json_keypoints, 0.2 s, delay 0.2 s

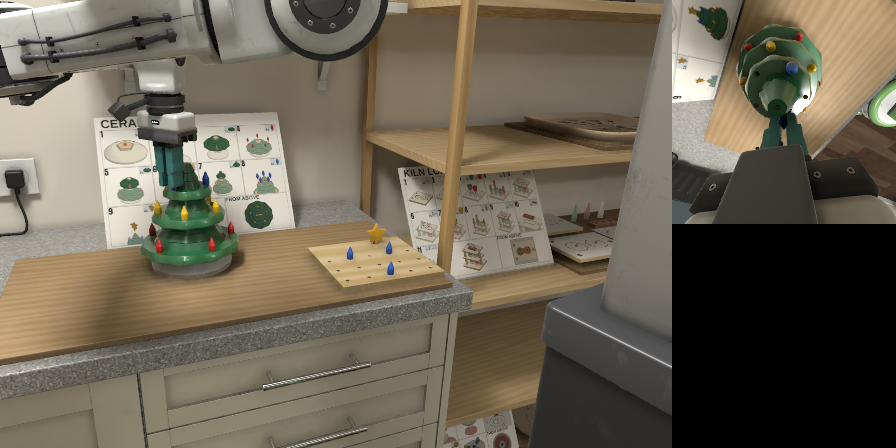R 803 48 194, 0 0 -100, -86 -50 0, 12. Base. Camera -157 291 450, 80 -50 -34, -52 -85 2
{"arm": {"points": [802.2, 48.1, 313.5, 816.6, 56.3, 193.6, 788.8, 40.2, 193.5]}, "base": [0.0, 0.0, 0.000]}

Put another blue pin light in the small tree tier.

{"arm": {"points": [802.0, 48.9, 307.8, 819.9, 59.0, 187.7, 783.5, 37.8, 187.9]}, "base": [0.2, 0.1, 0.000]}
